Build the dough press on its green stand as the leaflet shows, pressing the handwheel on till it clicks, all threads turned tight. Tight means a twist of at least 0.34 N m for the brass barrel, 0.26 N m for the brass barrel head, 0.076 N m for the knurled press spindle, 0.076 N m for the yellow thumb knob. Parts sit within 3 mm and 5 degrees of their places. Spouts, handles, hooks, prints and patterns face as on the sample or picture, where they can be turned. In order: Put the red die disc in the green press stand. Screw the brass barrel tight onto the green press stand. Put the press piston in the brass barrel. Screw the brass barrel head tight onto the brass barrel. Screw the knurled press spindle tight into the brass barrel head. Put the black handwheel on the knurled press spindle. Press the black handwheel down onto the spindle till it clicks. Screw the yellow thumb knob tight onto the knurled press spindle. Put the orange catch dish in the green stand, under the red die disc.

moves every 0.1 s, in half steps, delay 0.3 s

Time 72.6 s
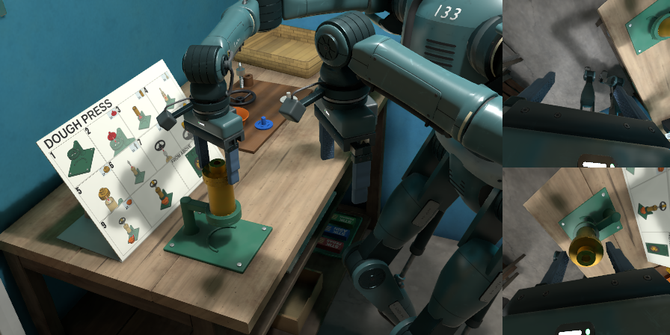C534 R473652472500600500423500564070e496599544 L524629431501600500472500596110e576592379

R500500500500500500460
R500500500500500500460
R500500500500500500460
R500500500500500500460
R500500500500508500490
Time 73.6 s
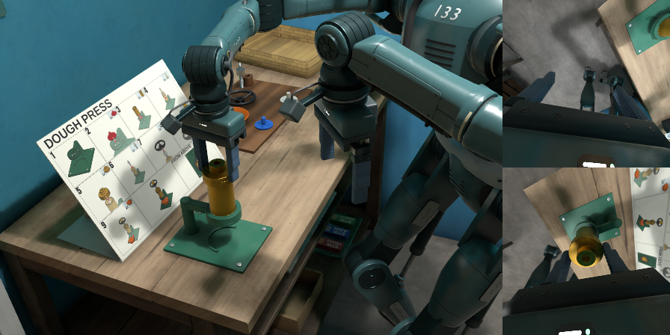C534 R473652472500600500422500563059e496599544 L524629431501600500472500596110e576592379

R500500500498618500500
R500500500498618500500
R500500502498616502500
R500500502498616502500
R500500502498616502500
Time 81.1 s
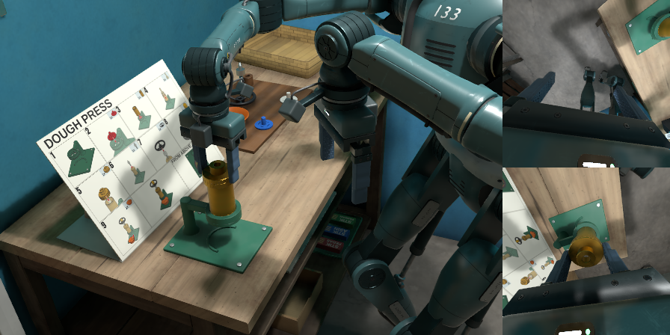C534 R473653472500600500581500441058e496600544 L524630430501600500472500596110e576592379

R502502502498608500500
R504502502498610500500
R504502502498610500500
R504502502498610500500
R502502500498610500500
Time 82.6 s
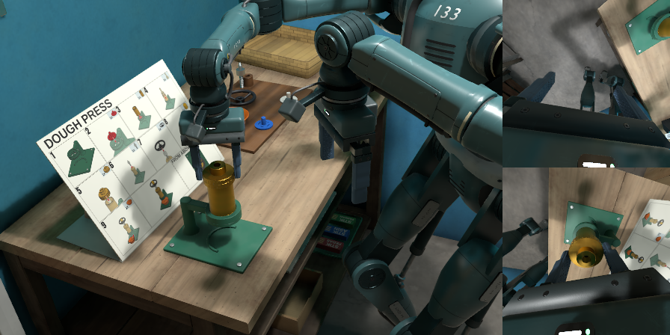C534 R473653472500600500400500499059e496601544 L524630431501600500472500596110e576592379

hold
hold
R500496500
R500482500
R500464500
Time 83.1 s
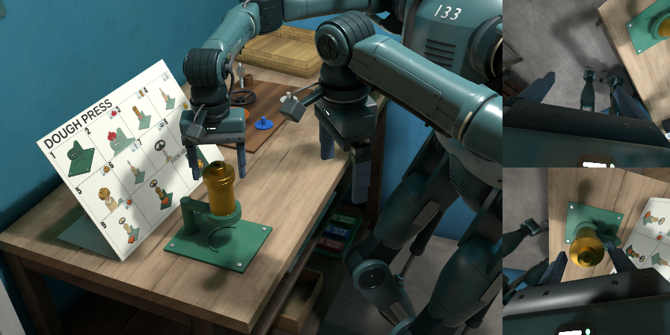C534 R473654472500600500400500501074e496601544 L524629431501600500472500596110e576592379

R500448500
R500440504500498500500
R500448522500490500500
R499464544500480500471
R501482568500468500500
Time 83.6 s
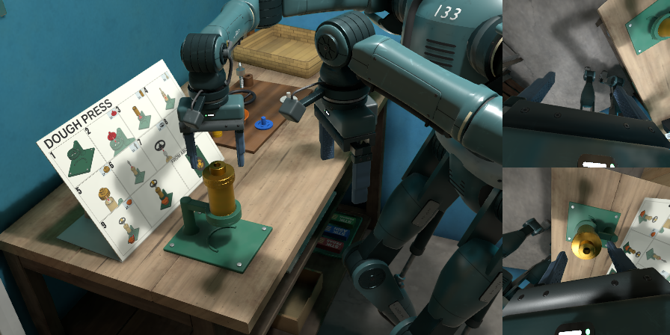C534 R473645472500600500400500501074e496598544 L524629431501600500472500596110e576592379

R503496586500458500500
R503506604502448500500e495520606
R502512618502442498500e502522616
R502516626502440498500
R502518628500440500500
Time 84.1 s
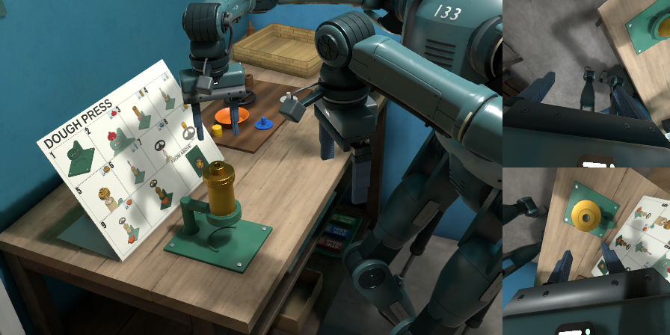C534 R474639487499600499403499475049e494594557 L524629430501600500472500596110e576592379

R502520628500438500500
R502518628502438500500
R502518626502438498500
R502518628502438498500
R502520628502438500500
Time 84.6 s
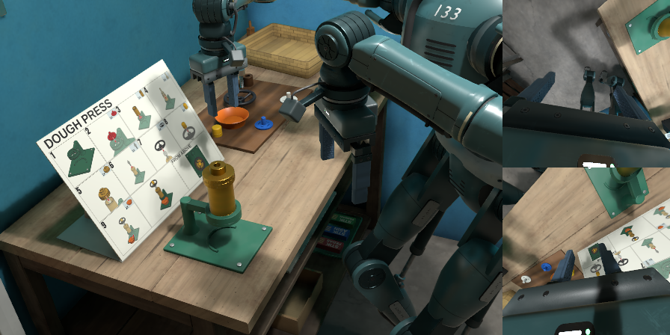C534 R474643520499600499430499429045e498599588 L524629431501600500472500596110e576592379

R502520628502438500500
R504518628502438500500
R504518628502438498500
R502518626502438500500
R502518628502438500500
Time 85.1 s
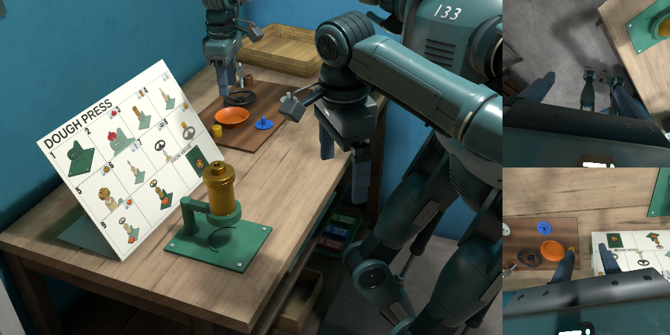C534 R475648553500600500477500403045e513602614 L524629431501600500472500596110e576592379

R502518628502436500500
R502520628500436498500
R502520628500436498500
R504518626502438500500
R504518628502438500500
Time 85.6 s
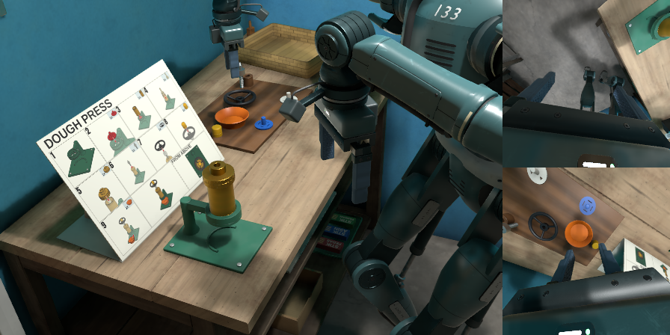C534 R475653586500600500532500405045e534602630 L524629431501600500472500596110e576592379

R504520628502436500500
R502522628500436500500
R504524624500438498500
R505526610502446498500
R503530592502454500500
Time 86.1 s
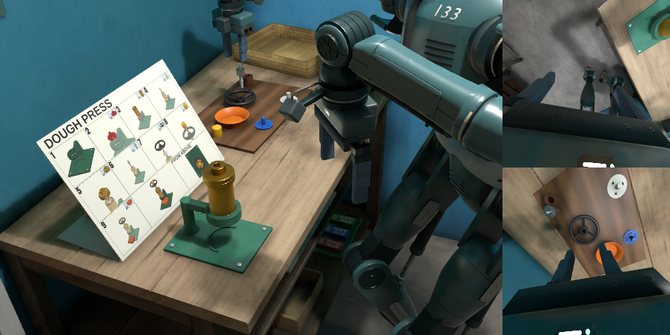C534 R476658619500600500577500436045e548600636 L524629431501600500472500596110e576592379

R501534558502470500500
R500534526500484500500
R500522506
hold
hold
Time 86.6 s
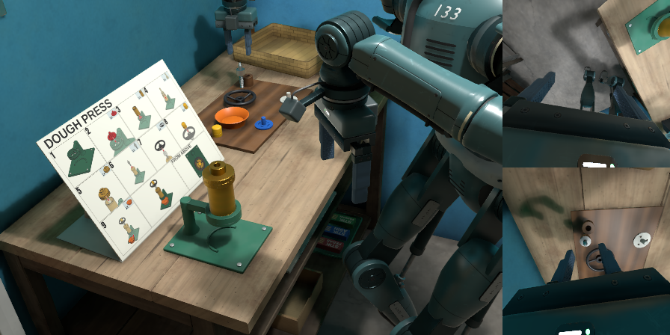C534 R476666642500600500595499470045e551599637 L524629431501600500472500596110e576592379

hold
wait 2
R498510496
R496524494
R496540494
R498548498
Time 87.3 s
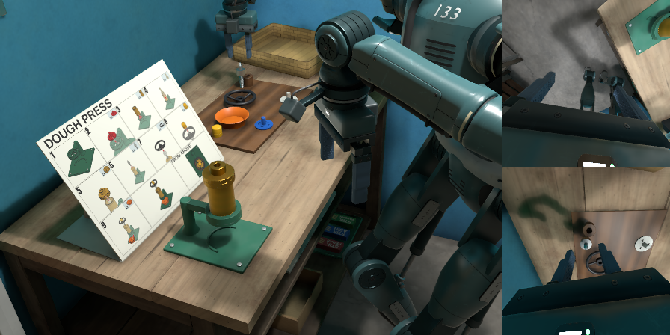C534 R477668642500600500596500471045e550599637 L524629431501600500472500596110e576592379

R500544500
R502538502
R500530500
R500522500
R500512500
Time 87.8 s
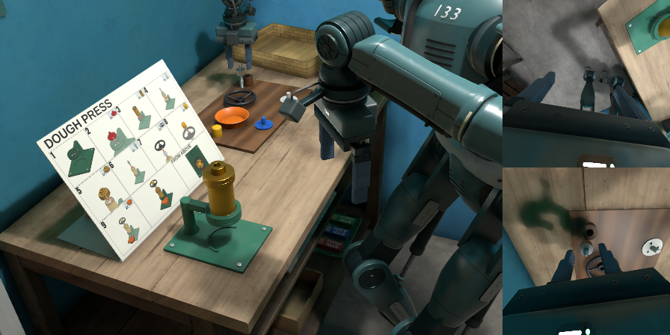C534 R476677641500600500596499471045e548601636 L524629431501600500472500596110e576592379

hold
R500500500
R500500500502500500460
R500500500502500500460
R500500500500500500460
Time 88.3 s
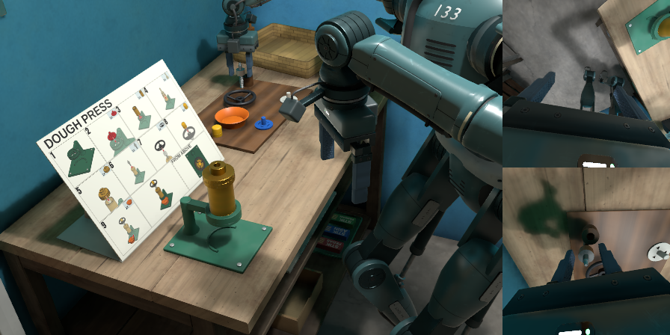C534 R476682641500600500596499471045e546601636 L524629431501600500472500596110e576592379

R500500500500500500467
hold
hold
hold
hold
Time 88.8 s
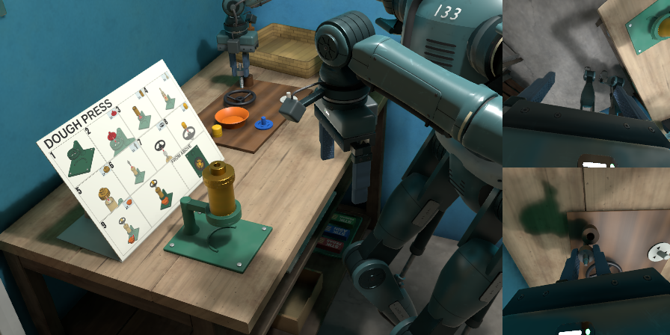C534 R476682641500600500596500471025e546601636 L524629431501600500472500596110e576592379

R500480500
R500458500
R500434500
R500424494500498500500
R498428472498486500500
R499442442498472500500
R497454412500458500500
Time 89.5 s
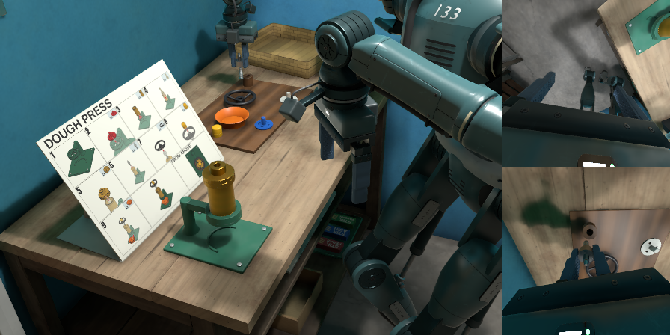C534 R476673641500600501596500471025e548600636 L524629431501600500472500596110e576592379

R497460394500448500500
R496466378500440500500
R496470372500436500500
R496472366498434498500
R496472366498436498500
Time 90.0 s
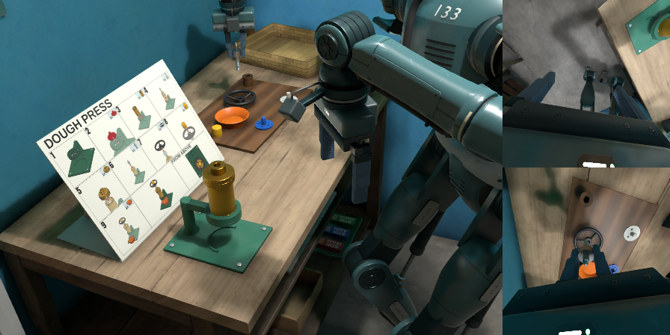C534 R476659622500600500600500504025e550599637 L524629431501600500472500596110e576592379

R496474366500436498500
R498474368500436500500e428510467
R498472368498434500500e425504457
R498472368498434500500
R496474366500436500500
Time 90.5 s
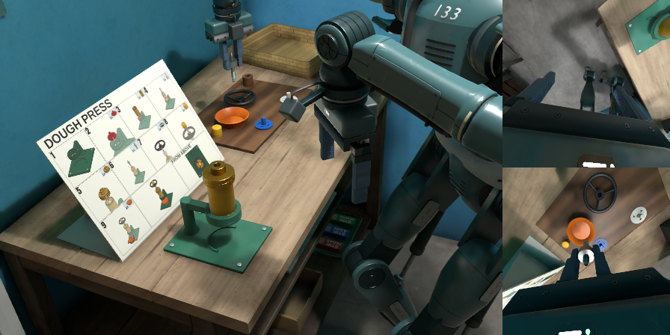C534 R475652588500600501581499559025e538602632 L524629431501600500472501596110e576592379

R496474366500436500500
R496472368500436500500
R498472368500436500500
R498472368500434500500e429486403
R498474368500434500500
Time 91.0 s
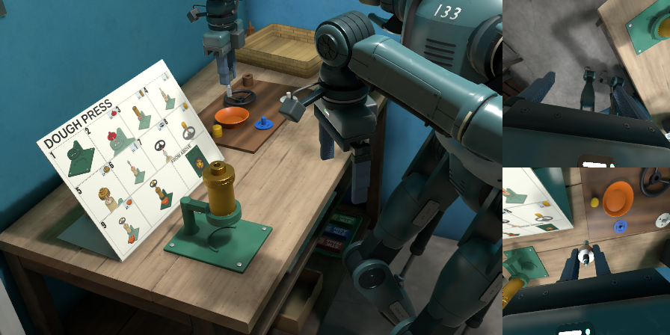C534 R474645554500600500534500594025e517604618 L524630431501600500472501596110e576592379

R498472368498436500500e445470393
R498472368498436500500e457464389
R498472368498436500500
R498474368500434500500
R498472368500434500500
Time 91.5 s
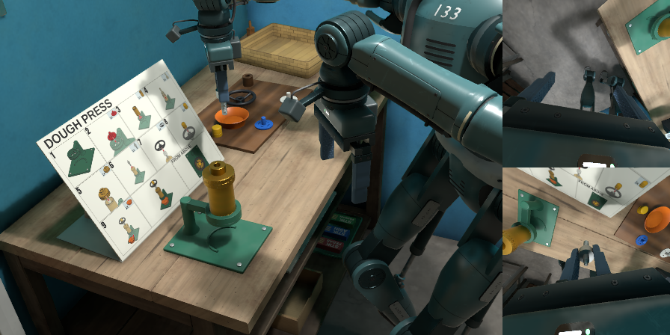C534 R474638519500600500477500597025e499601592 L524629431501600500472501596110e576592379

R498474370500436500500
R498482378500440502500
R497490394498448502500
R497506428498464502500
R499518462500480500500
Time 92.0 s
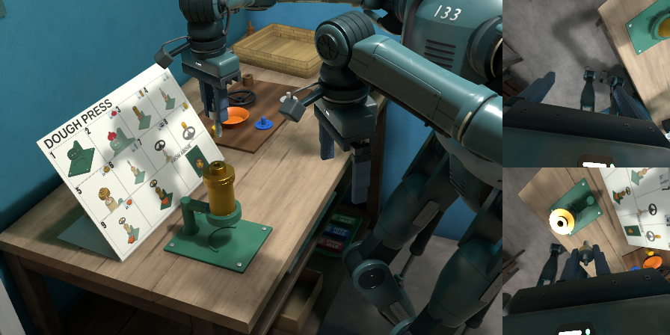C534 R474631485501600501427500568025e494594559 L524629431501600500472501596110e576592379

R498518488500492500500
hold
hold
R500498500
hold
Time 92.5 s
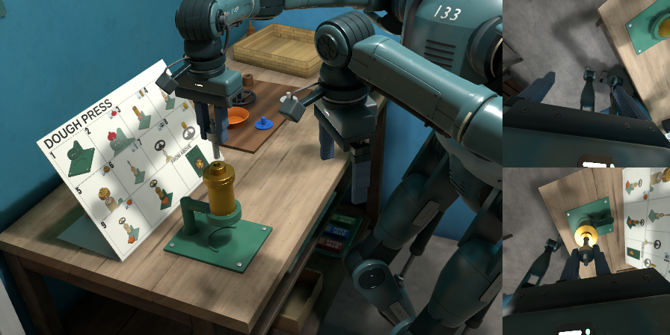C534 R473633472500600500413500549025e497593542 L524630431501600500472500596110e576592379

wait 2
R498506500
R498514498
R500520498
R500518500
R500516502
R500512500500508500500
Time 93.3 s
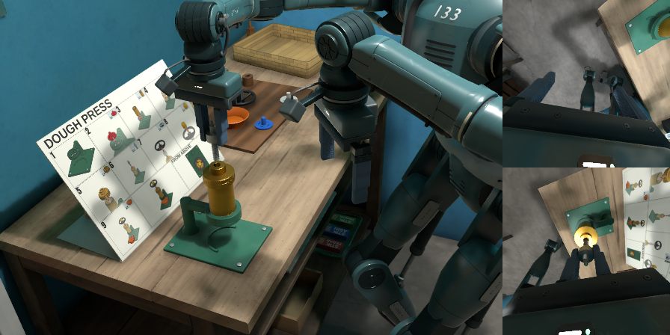C534 R473635472500600500413500549025e496594542 L524629431501600500472500596110e576592379

R500508500500546500500
R500504498498588500500
R500504498498612500500
R500504498498616500500
R498504498498616500500
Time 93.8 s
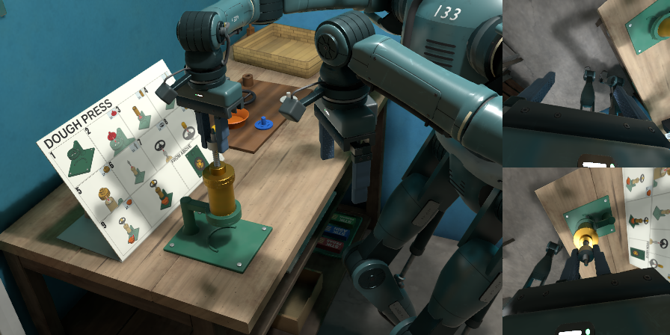C534 R473638472500600500420500560025e496595542 L524629431501600500472500596110e576592379

R498504500498616500500
R498504500498618502500
R498504500498618502500
R498504500498618502500
R498504500498618500500
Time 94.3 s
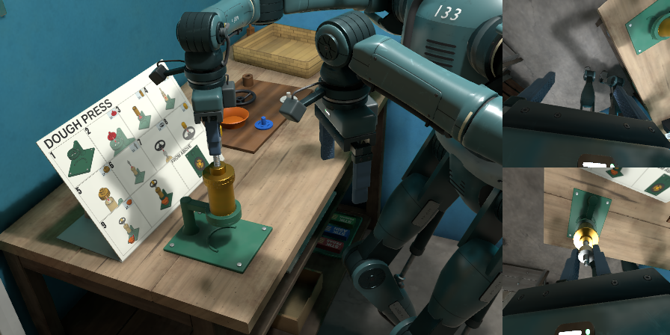C534 R473638472501600500507500600025e496595542 L524629431501600500472500596110e576592379

R500504502498618500500
R500504502500618502500
R500504502500618500500
R500504502498618502500
R500504502500616502500
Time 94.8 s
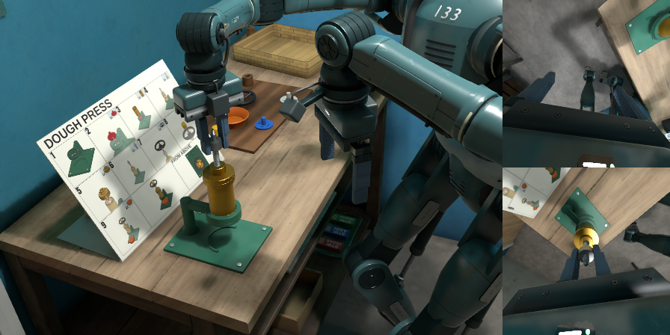C534 R473638471500600500589500545025e496596542 L524630430501600500472500596110e576592379

R502504502500616500500
R502504502500618500500
R502504502500618500500
R502504502500618500500
R502504502500618500500
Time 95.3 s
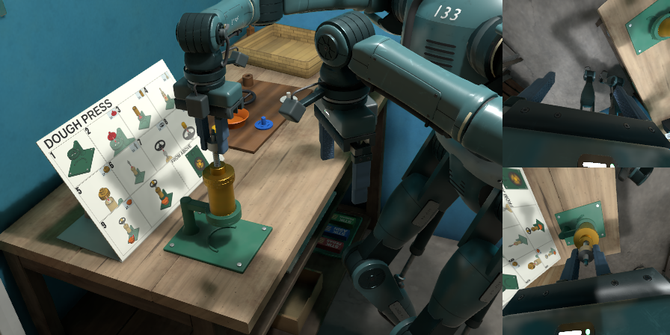C534 R473638471500600500584500446025e496596542 L524630430501600500472500596110e576592379

R504504500500618502500
R504504500500616502500
R504504500498616500500
R504504500498618500500e498512498
R502504498498616500500
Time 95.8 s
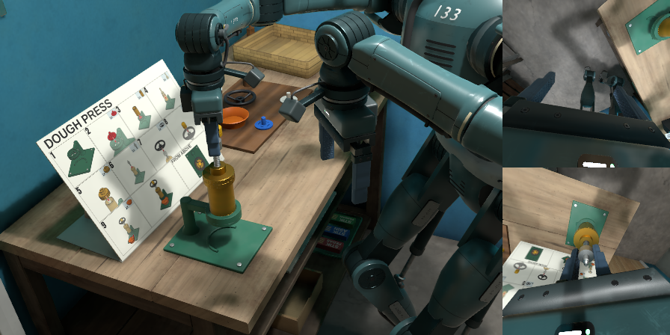C534 R473639472500600500496500400025e496596542 L524630431501600500472500596110e576592379

R502504498498616500500
R502504498498618500500
R502504498498610500500
R502504498498570502500
R502504498498528502500
